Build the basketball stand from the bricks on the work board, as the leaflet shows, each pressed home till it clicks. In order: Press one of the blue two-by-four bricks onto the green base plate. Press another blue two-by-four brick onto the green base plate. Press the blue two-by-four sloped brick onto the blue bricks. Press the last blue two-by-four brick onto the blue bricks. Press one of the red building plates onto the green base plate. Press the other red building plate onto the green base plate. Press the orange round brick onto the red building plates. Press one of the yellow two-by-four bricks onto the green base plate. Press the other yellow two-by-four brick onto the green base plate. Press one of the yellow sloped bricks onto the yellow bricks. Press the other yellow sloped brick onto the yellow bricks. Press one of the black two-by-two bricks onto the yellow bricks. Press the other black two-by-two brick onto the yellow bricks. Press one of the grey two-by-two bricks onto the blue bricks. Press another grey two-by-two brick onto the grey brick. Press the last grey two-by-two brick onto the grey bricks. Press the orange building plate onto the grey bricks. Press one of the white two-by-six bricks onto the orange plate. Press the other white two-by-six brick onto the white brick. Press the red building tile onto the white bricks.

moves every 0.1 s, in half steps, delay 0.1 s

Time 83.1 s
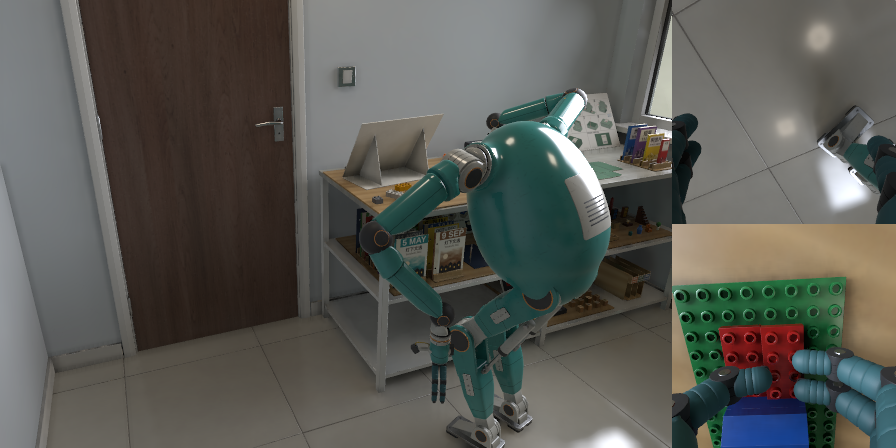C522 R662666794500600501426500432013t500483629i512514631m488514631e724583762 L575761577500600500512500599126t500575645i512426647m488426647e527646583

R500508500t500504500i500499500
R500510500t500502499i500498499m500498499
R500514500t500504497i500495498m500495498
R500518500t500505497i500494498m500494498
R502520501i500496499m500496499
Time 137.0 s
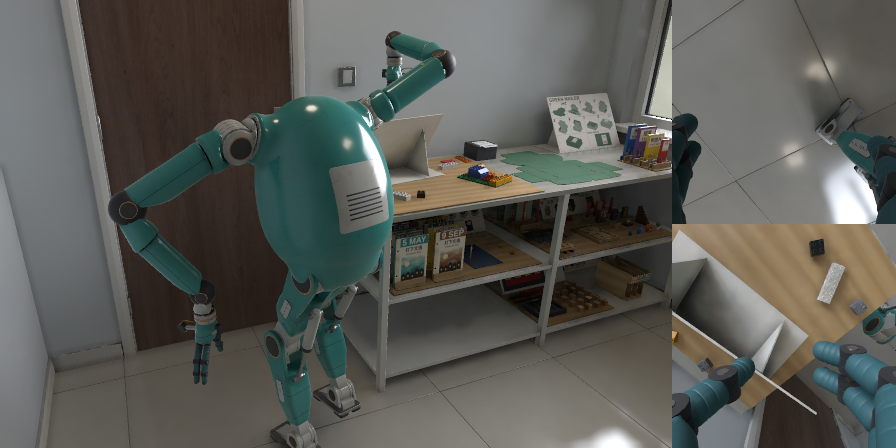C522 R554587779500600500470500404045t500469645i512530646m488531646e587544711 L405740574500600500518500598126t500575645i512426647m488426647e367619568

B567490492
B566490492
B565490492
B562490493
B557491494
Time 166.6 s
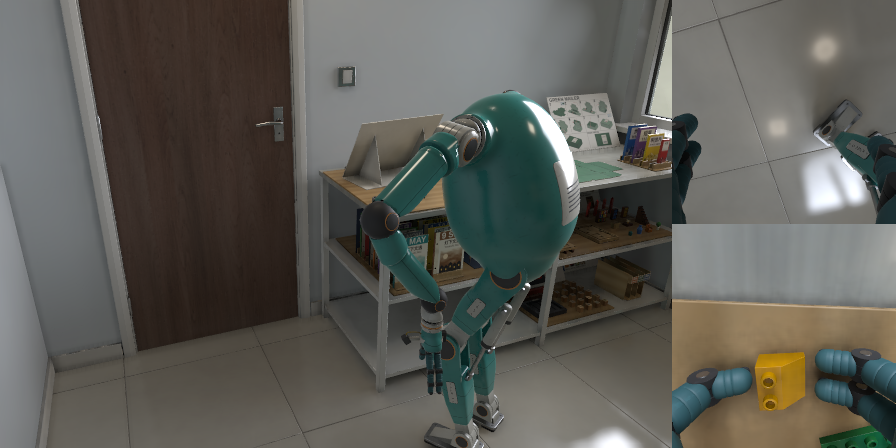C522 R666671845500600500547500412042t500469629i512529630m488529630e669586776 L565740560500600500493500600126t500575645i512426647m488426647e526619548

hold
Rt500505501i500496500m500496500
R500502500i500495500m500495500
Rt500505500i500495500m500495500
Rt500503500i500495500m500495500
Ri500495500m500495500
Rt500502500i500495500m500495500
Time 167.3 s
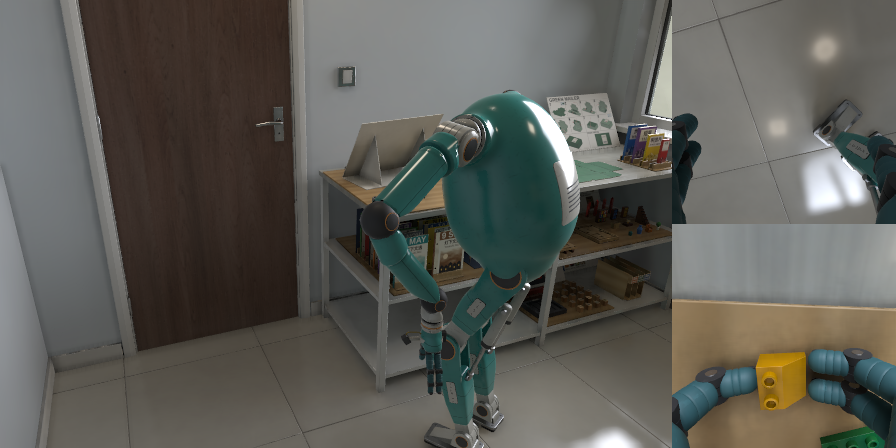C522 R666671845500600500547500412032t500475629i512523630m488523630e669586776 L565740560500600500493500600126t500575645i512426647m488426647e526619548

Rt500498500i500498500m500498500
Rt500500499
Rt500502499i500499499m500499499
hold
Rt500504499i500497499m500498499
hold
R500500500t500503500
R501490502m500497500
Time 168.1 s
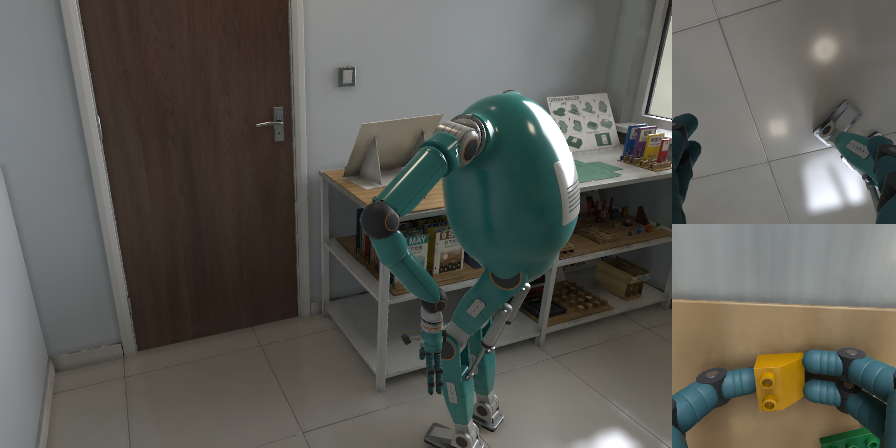C522 R666671845500600500547500412028t500475629i512520630m488521630e669586776 L565740560500600500493500600126t500575645i512426647m488426647e526619548

R500476500500498500500
R499464498500488500500
R502462493500474500500
R505468482500454500500t500503499i500497499m500497499
R506478471500440500500t500502499
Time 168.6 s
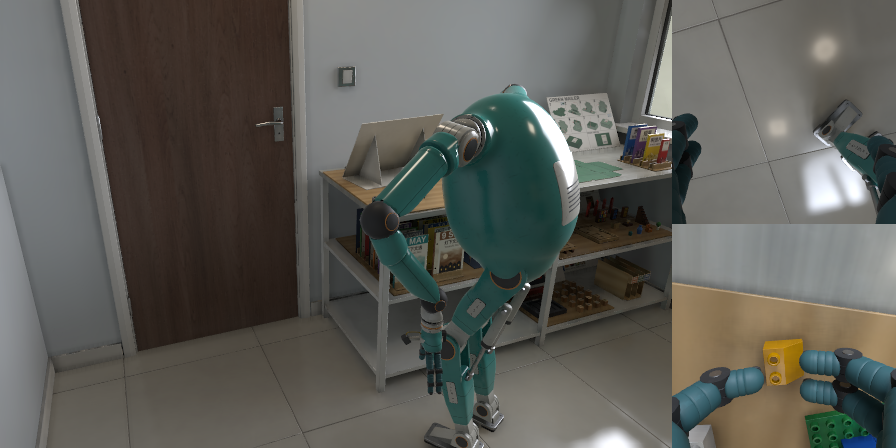C522 R666664844500600500559500419023t500478629i512518630m488518630e672580775 L565740560500600500493500600126t500575645i512426647m488426647e526619548

R507484467498438501500t500503501i500498501m500497500
R504492478498460501500t500504501i500496501m500496500
Rt500504501m500496501
Rt500504500i500495500m500496500
R500500500500500500500t500504500i500495500m500495500
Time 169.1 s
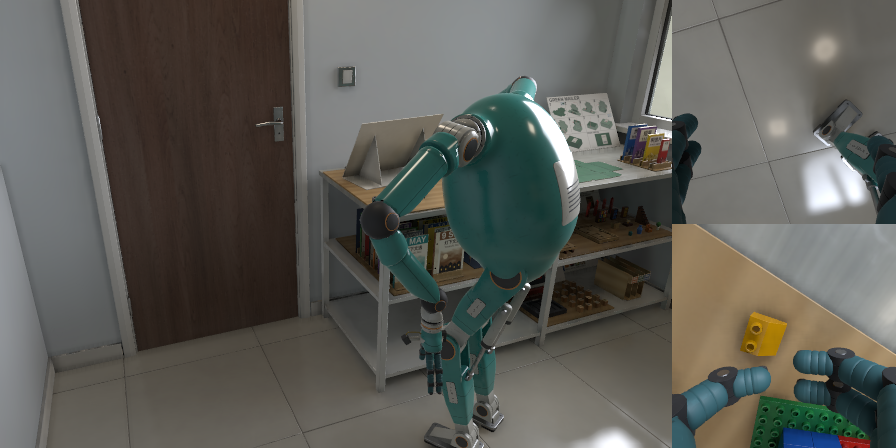C522 R667661838500600500584500445014t500483629i512514630m488514631e679572772 L565740560500600500493500600126t500575645i512426647m488426647e526619548

Rt500504500i500495500m500495500
Rt500504500i500495500m500495500
Rt500504500i500495500m500495500
Rt500504500i500495500m500495500
Rt500499500i500505500m500505500
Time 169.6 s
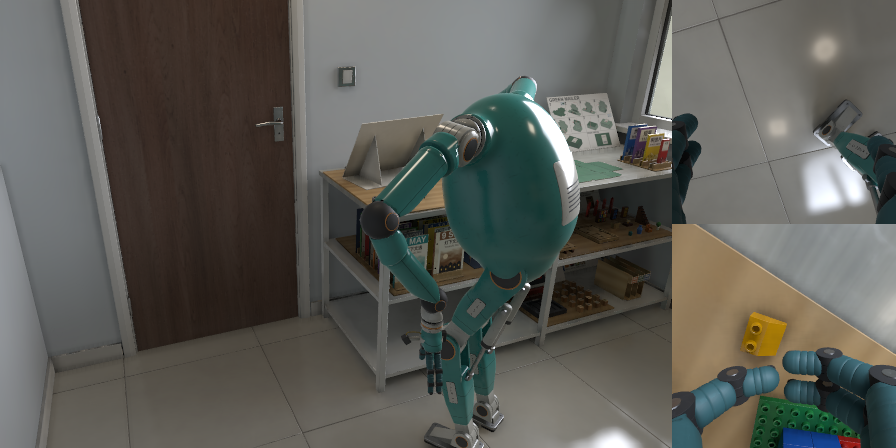C522 R667661838500600500584500445001t500489630i512507631m488506631e679572772 L565740560500600500493500600126t500575645i512426647m488426647e526619548

R499502502500504500500t500489500i500515500m500515500
R500504506500508500500t500481500i500521500m500520500
R498504509500514500500t500483500i500518500m500518500
R499506511500520500500t500490500
R498506513500522500500m500506500
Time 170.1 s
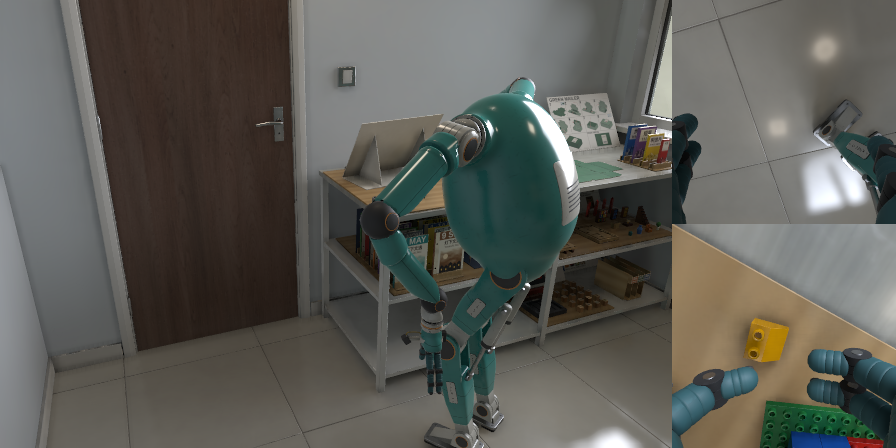C522 R667662840500600500579500439037t500472630i512526631m488526631e678574772 L565740560500600500493500600126t500575645i512426647m488426647e526619548

R498506513500522500500
R498508513500520500500
R500510513500520500500
R499512511500522500500
R500512508502522499500
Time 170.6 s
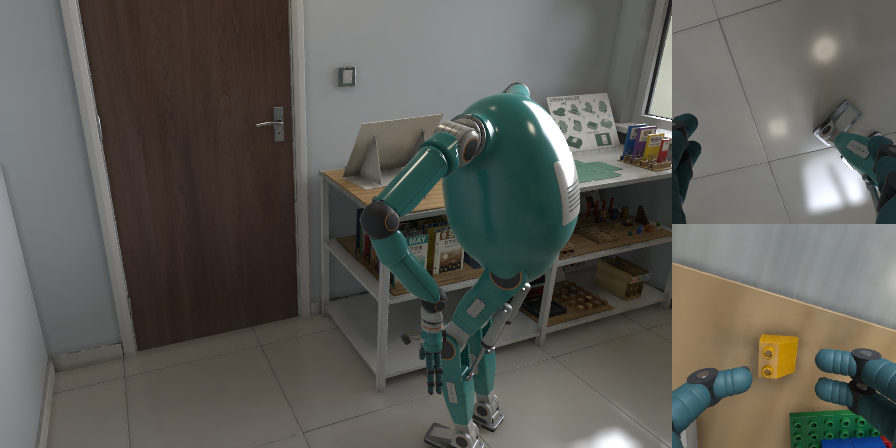C522 R666664843500600500565500424043t500469630i512529631m488529631e674579774 L565740560500600500493500600126t500575645i512426647m488426647e526619548

R499520504502516499500
R501526502500510500500
R500526500
R500520500
R500514500
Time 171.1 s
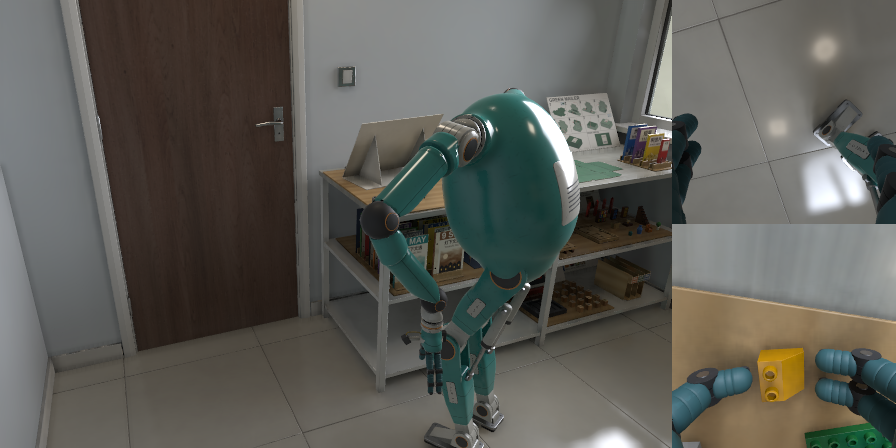C522 R666670844500600500556500417043t500469630i512529631m488529631e671584775 L565740560500600500493500600126t500575645i512426647m488426647e526619548

R500508500
R500504500
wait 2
Rt500506500i500495500m500495500
R502504499
Ri500495500m500495500
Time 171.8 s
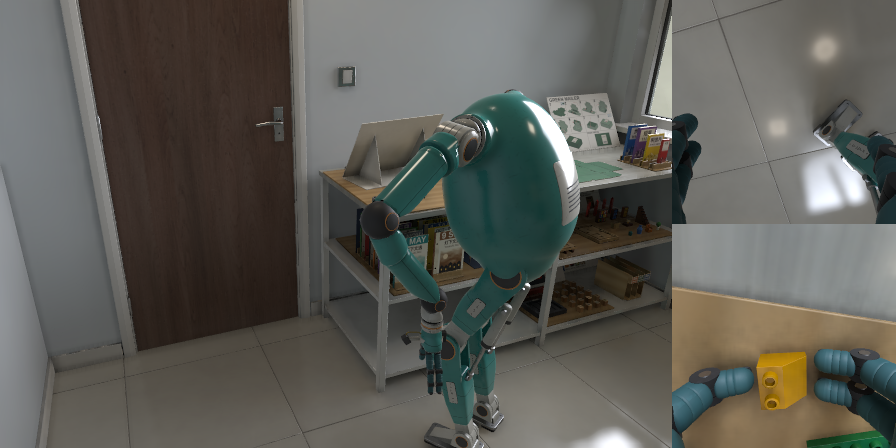C522 R666671844500600500556501417038t500472629i512527631m488527631e670585775 L565740560500600500493500600126t500575645i512426647m488426647e526619548

Rt500503500i500495500m500495500
R500502500i500495500m500495500
Ri500495500m500495500
Rt500498500i500499500m500499500
Rt500500499i500499499m500499499
Rt500502499
R500500500t500504499i500498499m500498499
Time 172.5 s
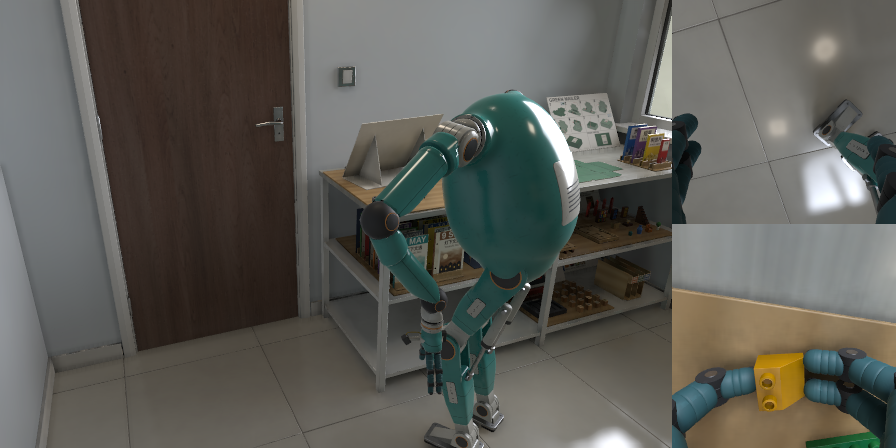C522 R667671844500600500556500417029t500475629i512521630m488521630e670585775 L565740560500600500493500600126t500575645i512426647m488426647e526619548

R500488500t500503500
R500476500500496500500i500497500
R501464498500486500500m500497500
R502462491500472500500t500503499i500497499
R504468480500454500500
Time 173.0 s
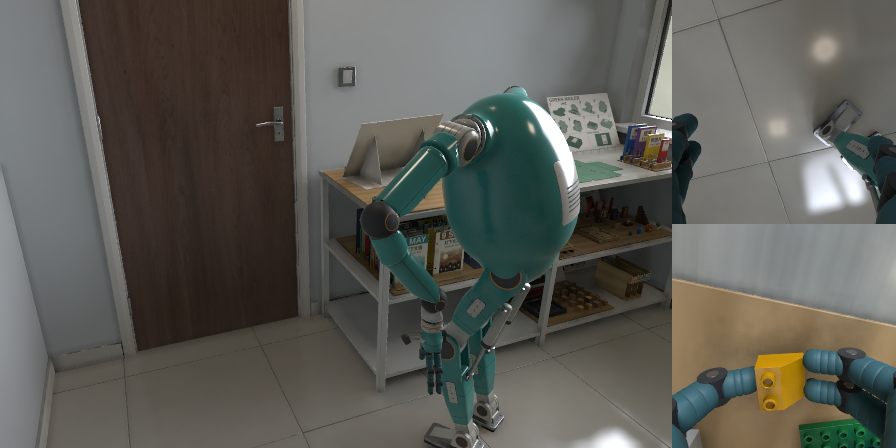C522 R667666844500600500563500422028t500476629i512521631m488521631e672582775 L565740560500600500493500600126t500575645i512426647m488426647e526619548

R505476469498438501500
R508482464499430502500
R509486462499430502500
R507488460499430502500
R507490460499430502500
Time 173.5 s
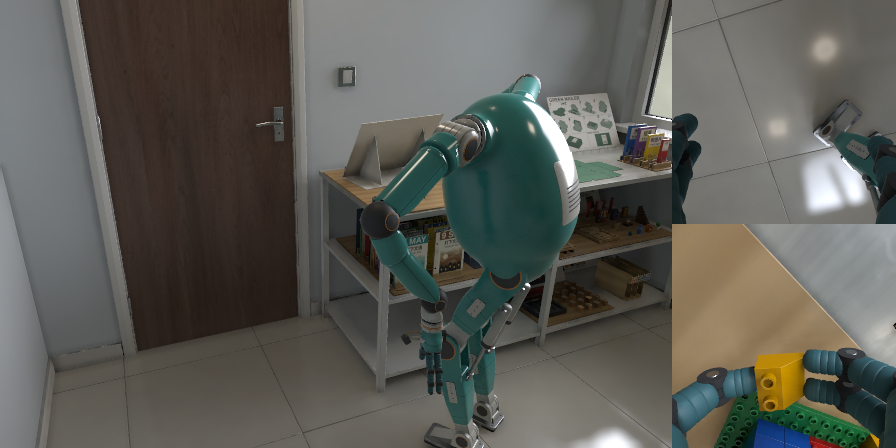C522 R668660835500600500596501471028t500476629i512521631m488521631e682570770 L565740560500600500493500600126t500575645i512426647m488426647e526619548

R507490460501430502500
R509492460500430500500
R509492460498430501500
R508492458499430502500
R509492460499432502500
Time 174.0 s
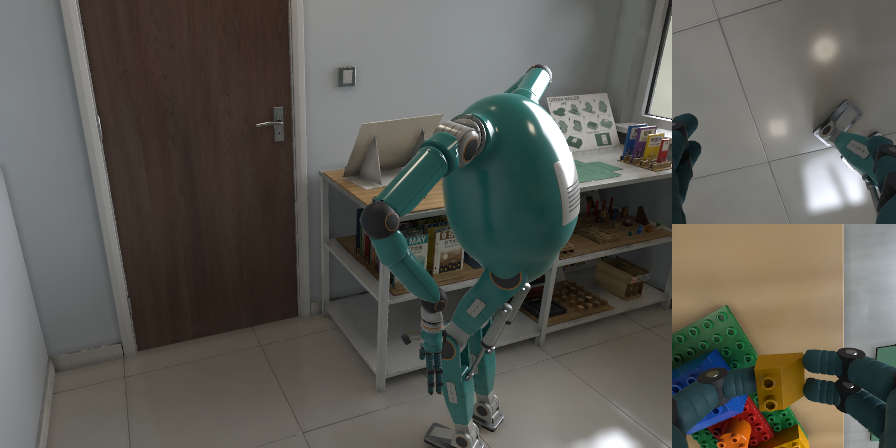C522 R670658824499600501593501537028t500476629i512521631m488521631e689561764 L565740560500600500493500600126t500575645i512426647m488426647e526619548

R509492460500430500500
R506494458500430500500e522478475
R506494458499430502500
R507494460499430502500
R511494459500430500500
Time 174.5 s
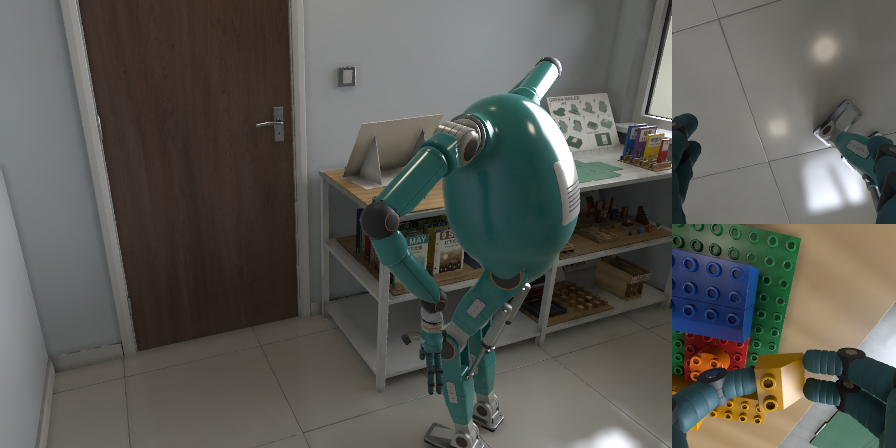C522 R672656812498600501550500586028t500476629i512521631m488521631e694554757 L565740560500600500493500600126t500575645i512426647m488426647e526619548

R508494458500430500500
R508496458501430502500
R507496460501430502500
R507498460500430500500
R509500460500430500500e520490475
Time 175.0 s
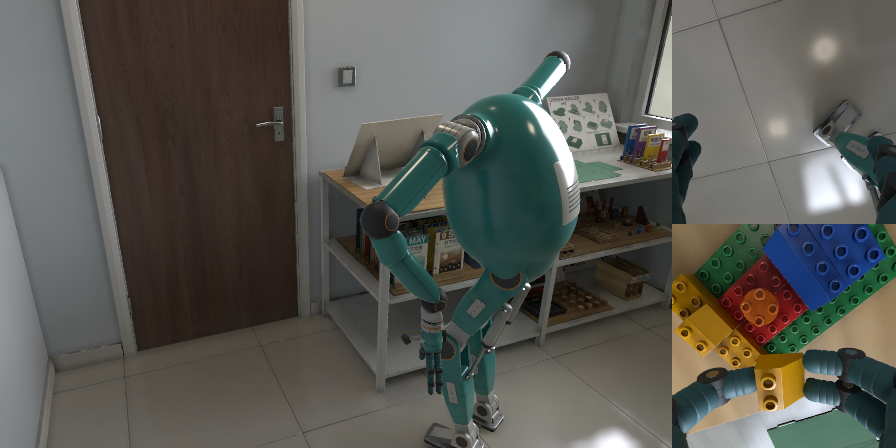C522 R674655801498600501486498599028t500476629i512521631m488521631e698548750 L565740560500600500493500600126t500575645i512426647m488426647e526619548

R507502460500432500500
R505508467500440500500
R505514474500450500500
R502520487501468502500
R501526496500486500500
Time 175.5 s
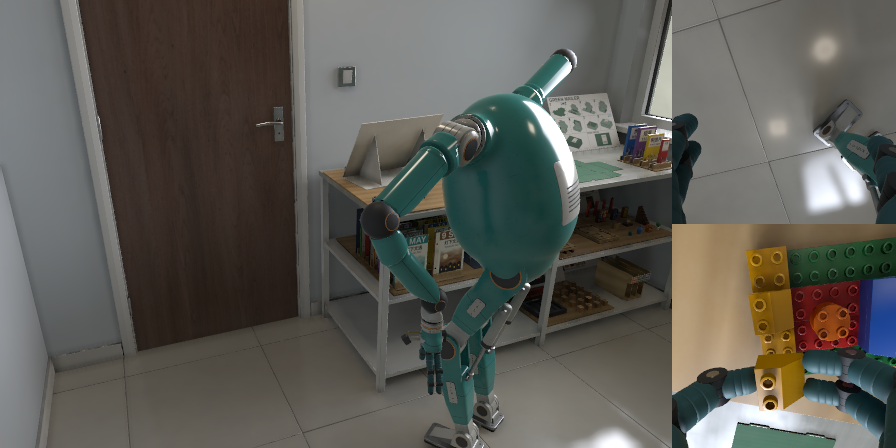C522 R676657792498600502436497577028t500476629i512521631m488521631e701546746 L565740560500600500493500600126t500575645i512426647m488426647e526619548

R500518500
R502506499500500500500
hold
hold
R495502497502500499500
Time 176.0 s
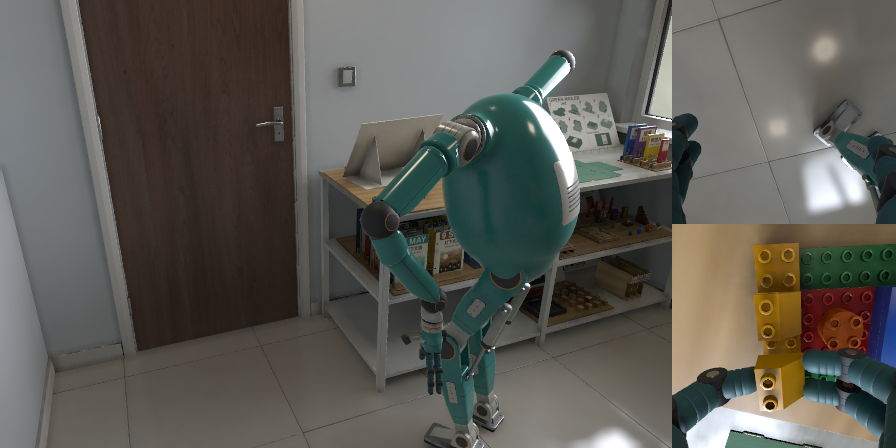C522 R676660792497600501433497574028t500476629i512521631m488521631e701547747 L565740560500600500493500600126t500575645i512426647m488426647e526619548

R492506494503502497500
R494508493
R497510497
R498512499502500499500m500497498
R497514497
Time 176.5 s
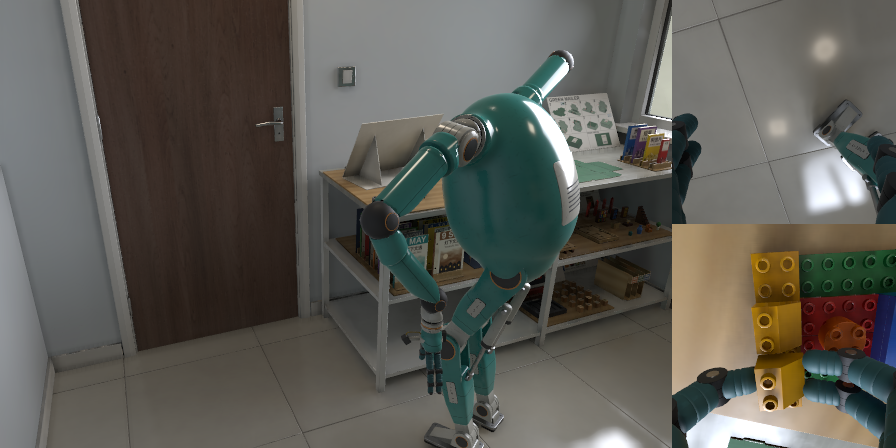C522 R675662791499600503434497575028t500476629i512521631m488521631e700547748 L565740560500600500493500600126t500575645i512426647m488426647e526619548

R497512497
R498510499
hold
hold
R500500500498500499500
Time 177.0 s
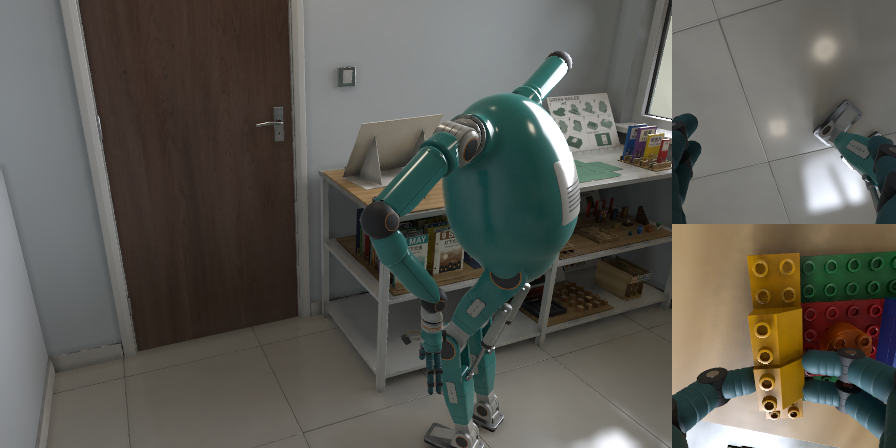C522 R674665790499600504434496575028t500476629i512520630m488520630e699548750 L565740560500600500493500600126t500575645i512426647m488426647e526619548

R500500500495500497500
R500500500495500497500
R500502500
hold
R500504500
hold
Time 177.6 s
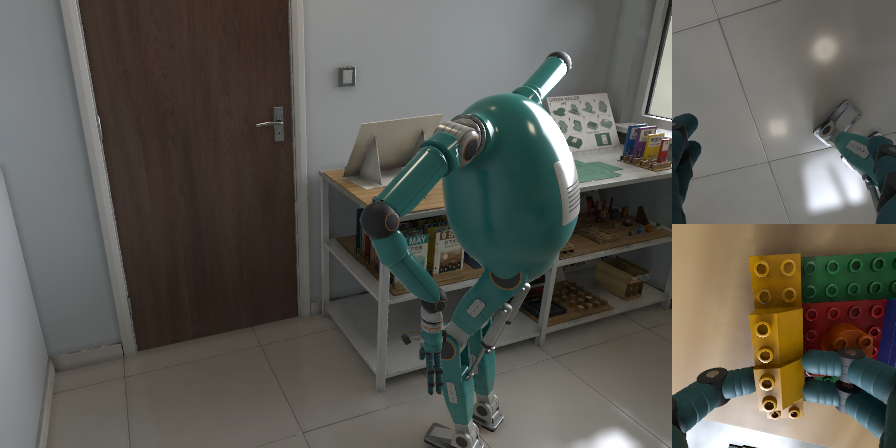C522 R674664790500600501434499575028t500476629i512520630m488520630e699548750 L565740560500600500493500600126t500575645i512426647m488426647e526619548

hold
R500500500500500500500
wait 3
Rt500502499i500499500m500498499
R501502502t500501500i500499500m500499500
Rt500499500i500501500m500501500
Rt500497500i500503500m500503500
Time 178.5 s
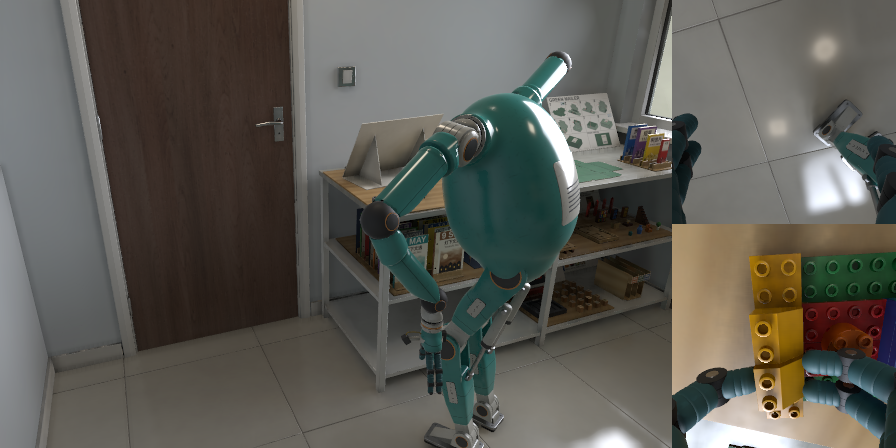C522 R674664790500600502434499575028t500475629i512520630m488520630e699548750 L565740560500600500493500600126t500575645i512426647m488426647e526619548

Rt500496500i500505500m500504500
R500502500m500504500
Rt500499500i500504501
Ri500504501
hold
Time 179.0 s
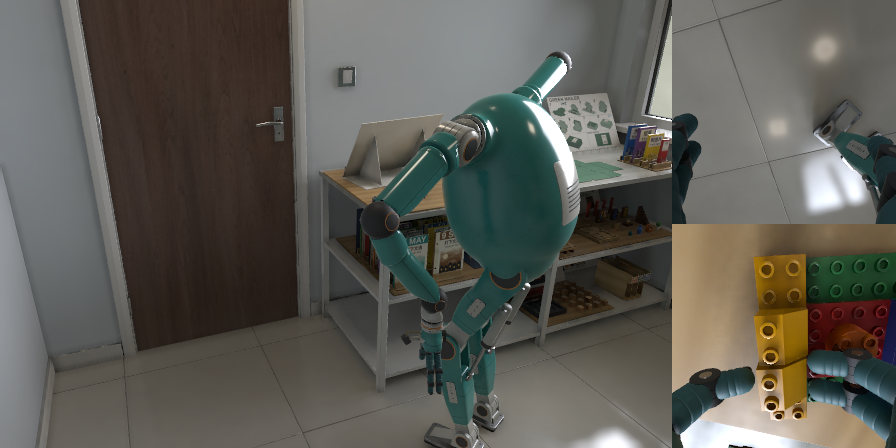C522 R674665790500600502434499575036t500471629i512524630m488525630e699548750 L565740560500600500493500600126t500575645i512426647m488426647e526619548

hold
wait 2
R500494500
R500484500
R501474502m500501500
R500468500
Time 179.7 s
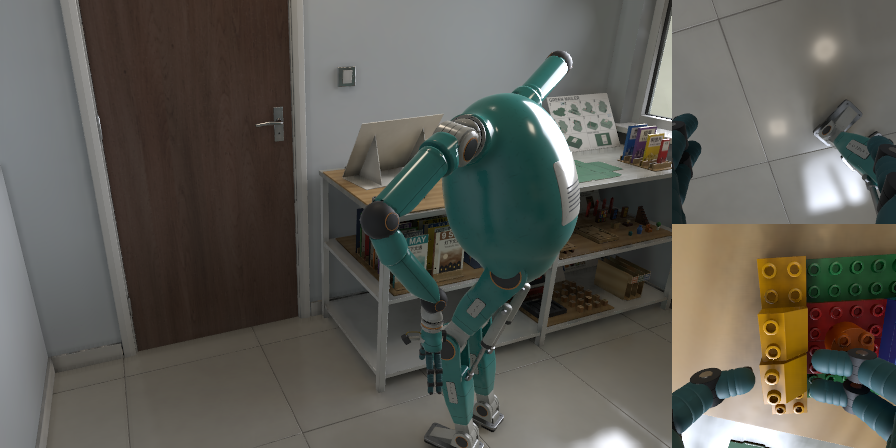C522 R674662790500600502434499575038t500471629i512527630m488525630e699548749 L565740560500600500493500600126t500575645i512426647m488426647e526619548

R500472500m500501500
R500484500
hold
hold
R498500501t500498500i500502500m500503500
R499500502498500499500
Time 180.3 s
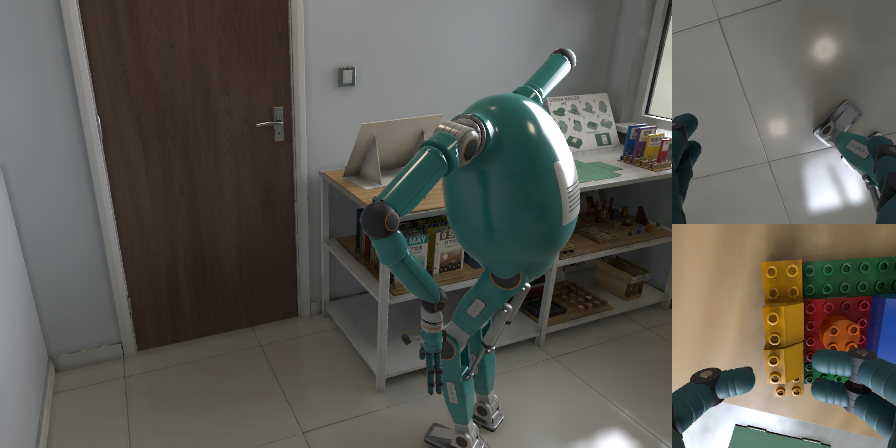C522 R674657790500600501434499575038t500471629i512527630m488526630e701545746 L565740560500600500493500600126t500575645i512426647m488426647e526619548

R499500502i500502500
R499504502498500501500
R498520501
R500536500
R500534500
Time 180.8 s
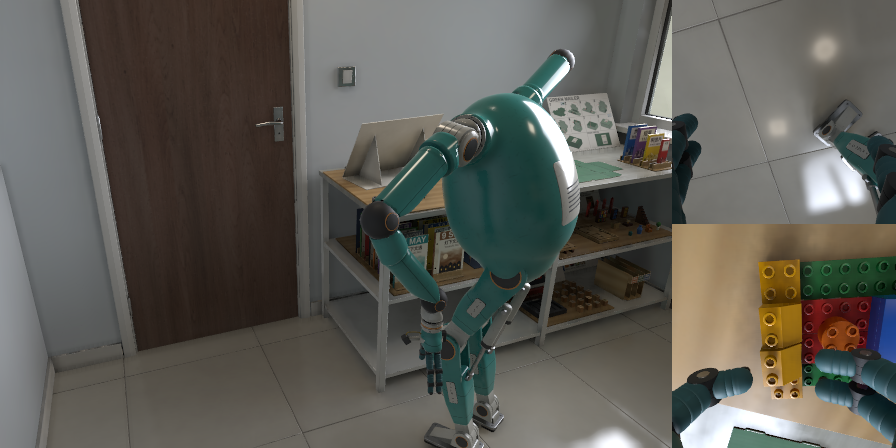C522 R674659791500600500434500575042t500470629i512529631m488529631e700547748 L565740560500600500493500600126t500575645i512426647m488426647e526619548

R500522500
R502510499
R502504499
Ri500501501
hold
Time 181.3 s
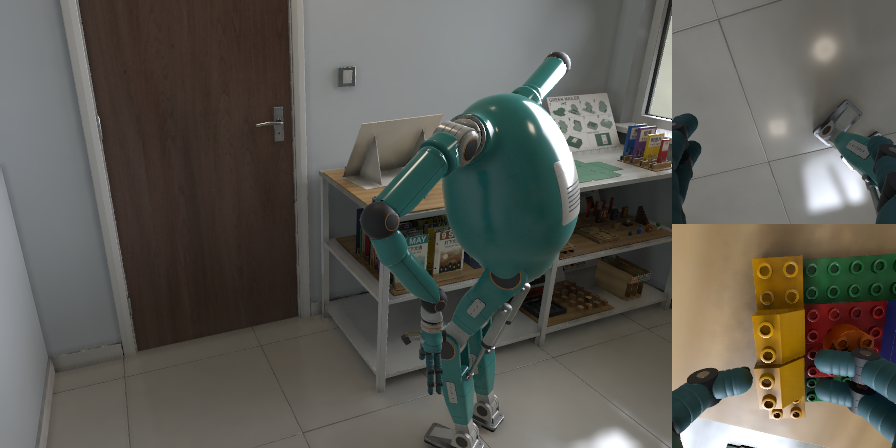C522 R674664791500600500434500575042t500469629i512528630m488529631e699549751 L565740560500600500493500600126t500575645i512426647m488426647e526619548

Rt500506500i500497501m500496500
Ri500496501m500495500
Ri500496501m500495500
Ri500496501m500495500
Rt500502500i500496500m500495500
Rt500502500i500495500m500495500
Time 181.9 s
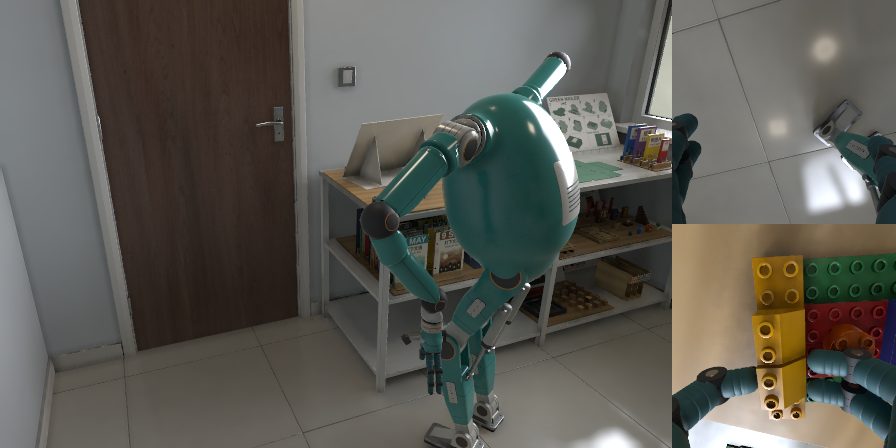C522 R674664791500600500434500575031t500475629i512523630m488523631e699549751 L565740560500600500493500600126t500575645i512426647m488426647e526619548

Rt500498500i500495500m500500501
Rt500500499i500499500m500499499
Rt500502499m500498499
hold
Rt500504499i500498499m500497499
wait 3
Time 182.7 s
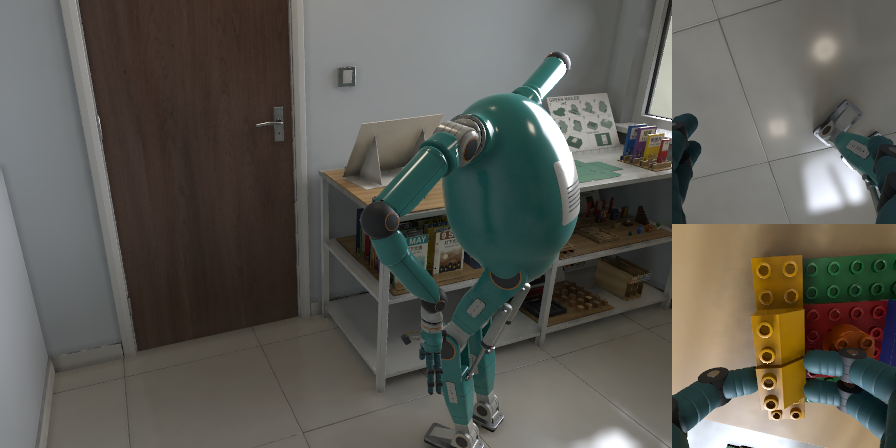C522 R674664791500600500434500575028t500476629i512521630m488521630e698549751 L565740560500600500493500600126t500575645i512426647m488426647e526619548

hold
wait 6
R500498500
R500496500
R500492500
R500490500
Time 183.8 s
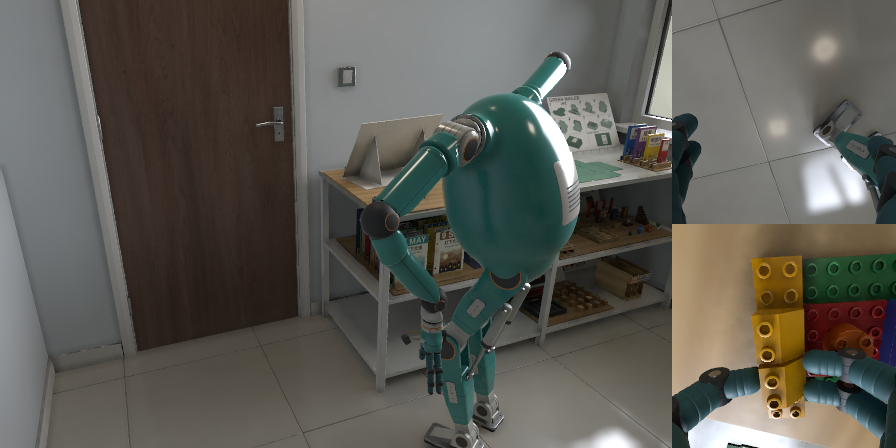C522 R674664791500600500434500575026t500477629i512521630m488521630e699549751 L565740560500600500493500600126t500575645i512426647m488426647e526619548

Rt500501500m500497499
Ri500498500
hold
hold
R502504499510498505500m500498500
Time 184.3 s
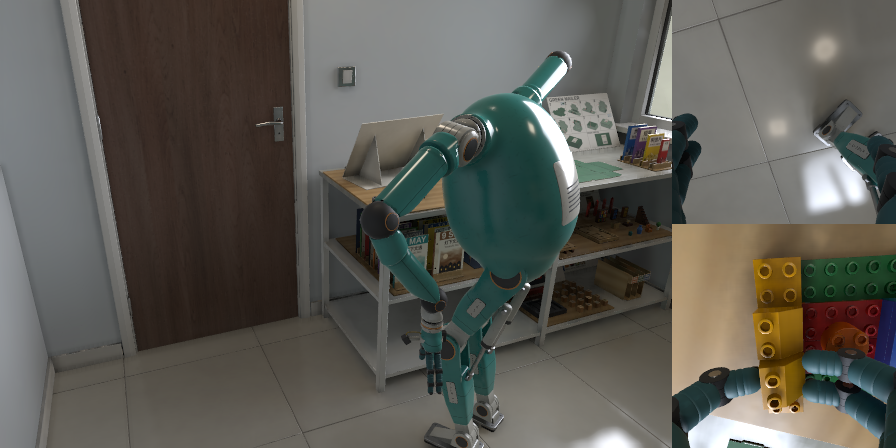C522 R674663791500600500434500575026t500477629i512520630m488520630e699548750 L565740560500600500493500600126t500575645i512426647m488426647e526619548

R502508499517498509500
R502508499512500507500
R500506500
R500506500
hold
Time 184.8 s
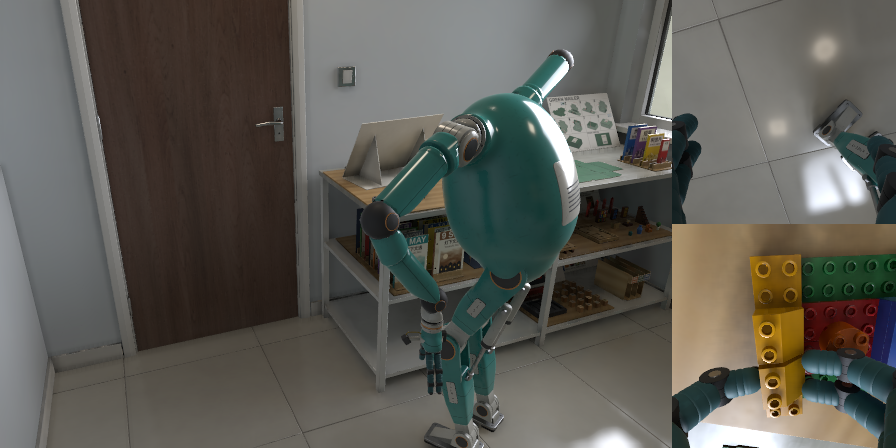C522 R674664791496600509434491574026t500477629i512520630m488520631e700547748 L565740560500600500493500600126t500575645i512426647m488426647e526619548

Rt500502500i500498499m500497499
Rt500503500
Ri500497499
R502500499502500501500
R502500499503500503500
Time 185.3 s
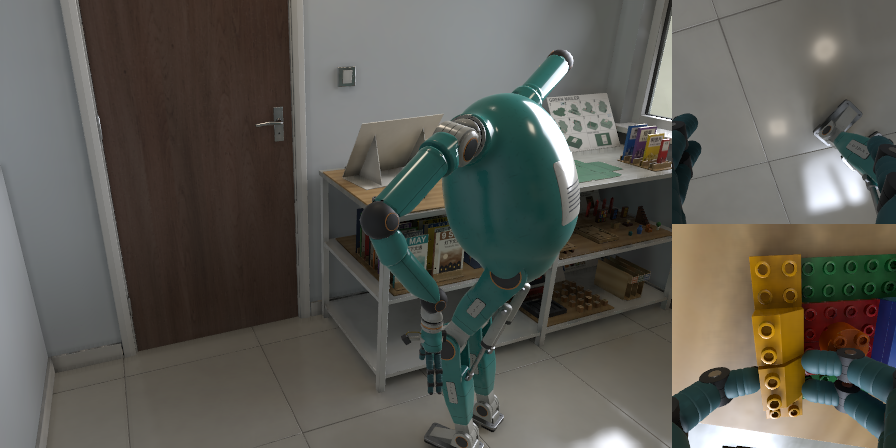C522 R674664791496600509434490574026t500477629i512520630m488520631e700547748 L565740560500600500493500600126t500575645i512426647m488426647e526619548

Rt500502499
Rt500501500i500498499
R501502502
R500504500
Rt500502500
hold
Rt500503499i500497499
hold
R500500500
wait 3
Rt500502499i500498499
Rt500501500i500499500m500499500
R500502500t500499500i500501500m500501500
Rt500498500i500502500m500502500
Rt500497500i500504500m500504500
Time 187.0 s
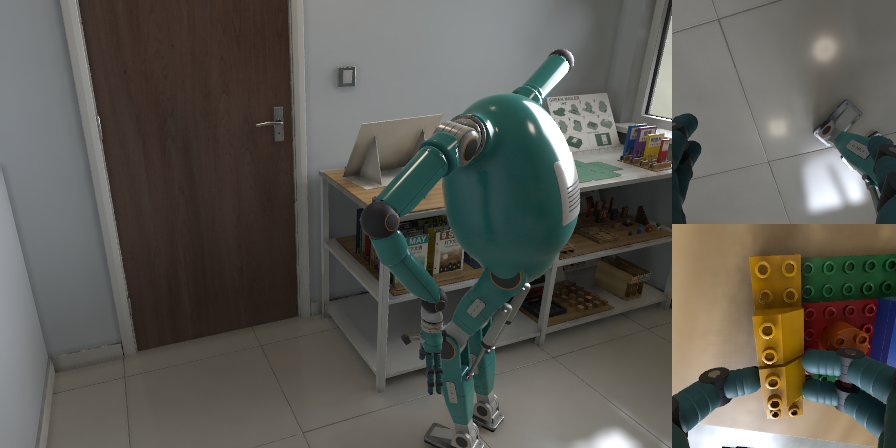C522 R674664791494599510434489574027t500476629i512520630m488520631e700546748 L565740560500600500493500600126t500575645i512426647m488426647e526619548

Rt500495500i500505500m500505500
Rt500497500i500505500m500505500
hold
hold
hold
hold
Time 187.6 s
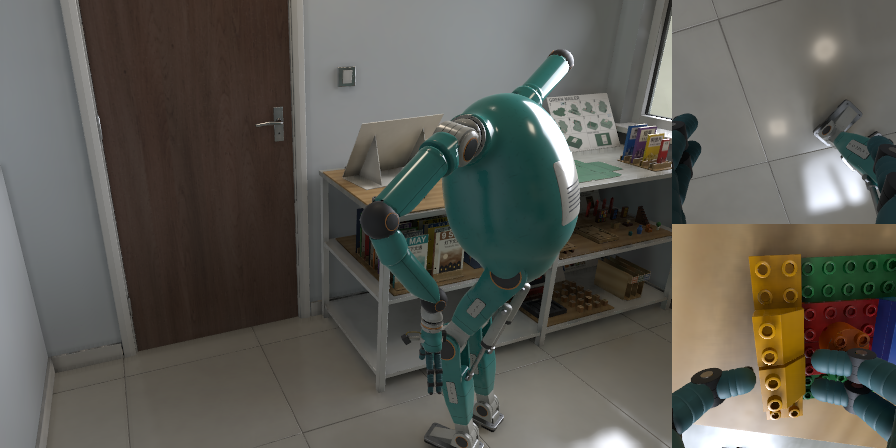C522 R674664791494599510434489574038t500472629i512527631m488527631e700546748 L565740560500600500493500600126t500575645i512426647m488426647e526619548

hold
R500496500
R500488500
R500480500
R500472500
R500466500502502499500
R500476500
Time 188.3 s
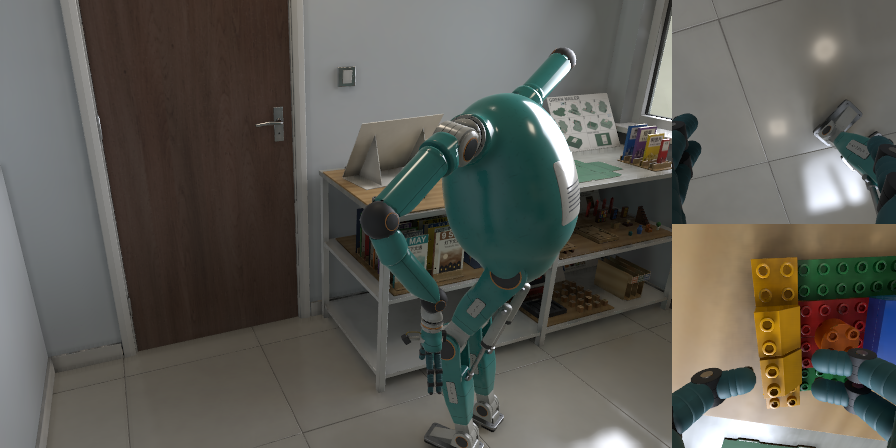C522 R674660791494599510434489574038t500472629i512527631m488527631e701544745 L565740560500600500493500600126t500575645i512426647m488426647e526619548

R500492500500500500500
hold
R500500500
R500500500
R495500510495500497500
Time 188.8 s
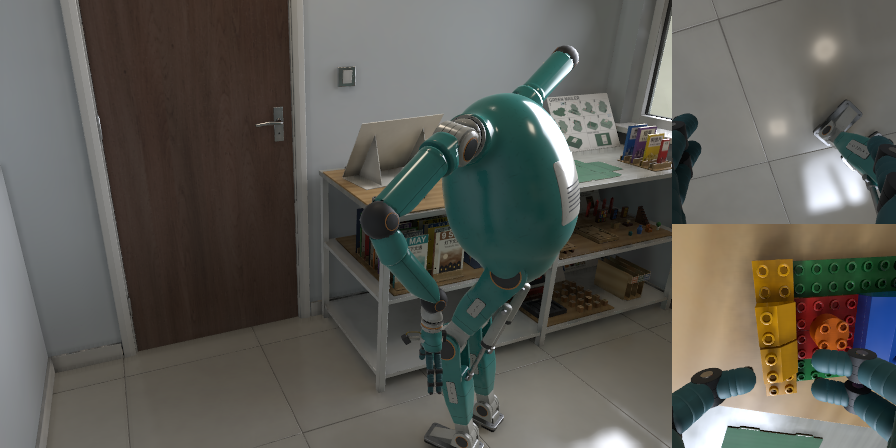C522 R674657791495599511434488574038t500472629i512527631m488527631e702543743 L565740560500600500493500600126t500575645i512426647m488426647e526619548

R489500520488500493500
R487500521485498492500
R490500516488498493500
R494506508
R499516502
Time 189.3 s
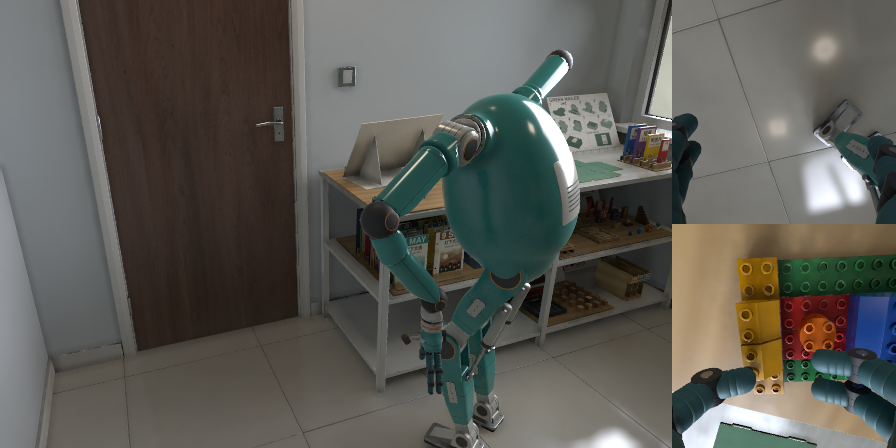C522 R672657795499600501433499574038t500472629i512527631m488527631e699547749 L565740560500600500493500600126t500575645i512426647m488426647e526619548

R500520500
R499516502
R495516506
R495520506
R495520506t500500502
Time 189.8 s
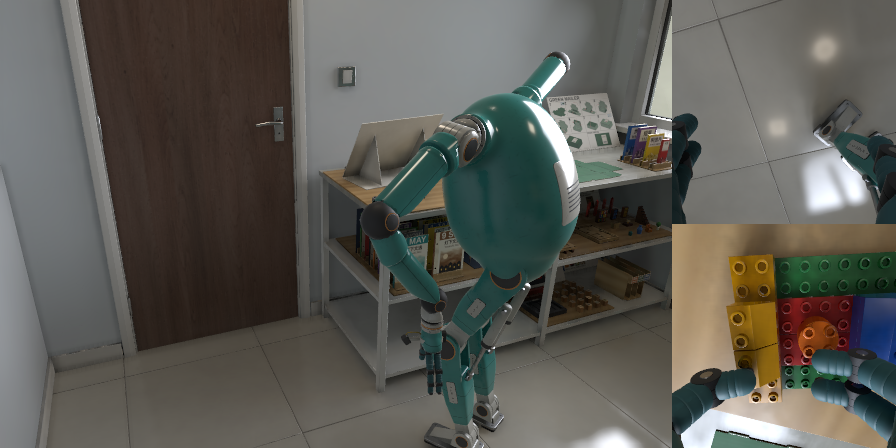C522 R672661795500600500433500574037t500472627i512527631m488527631e698549751 L565740560500600500493500600126t500575645i512426647m488426647e526619548

R493522506t500499504
R493522506
Rt500500506
R497520503
R500520500t500501507
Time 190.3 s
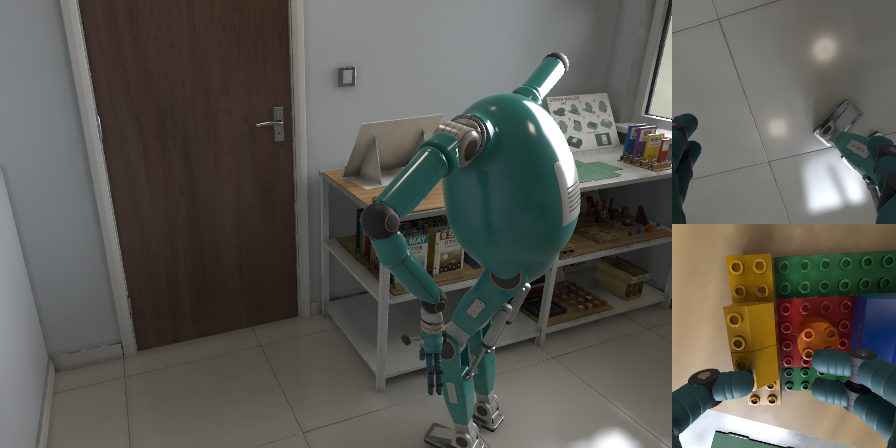C522 R671661795501600499433501574038t500471626i512527631m488527631e697550752 L565740560500600500493500600126t500575645i512426647m488426647e526619548

R500514500
R499504502t500500507
R499494502t500498507
R499486502
R500480500
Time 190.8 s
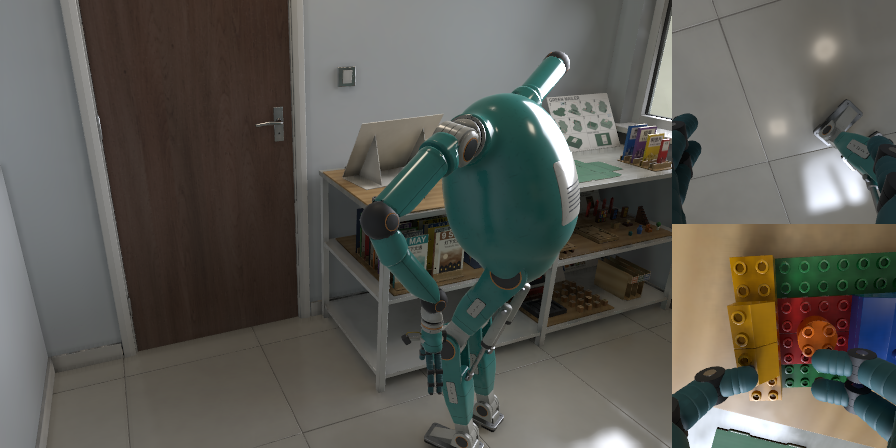C522 R671659795500600500433500574037t500473632i512527631m488527631e698548751 L565740560500600500493500600126t500575645i512426647m488426647e526619548

R500472500t500499500
R500478500t500500496
hold
hold
R500482500
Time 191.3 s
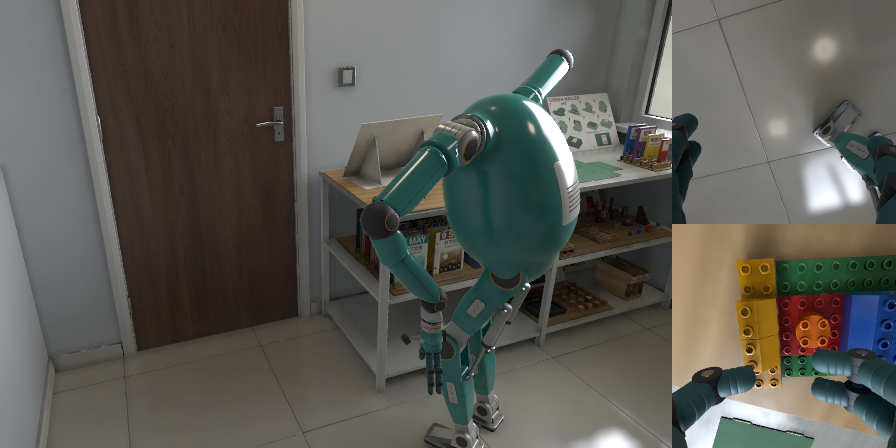C522 R672655795499600501433499574038t500472631i512527631m488527631e699546748 L564740560500600500493500600126t500575645i512426647m488426647e526619548

R500464500t500500499
R500472500
hold
hold
hold
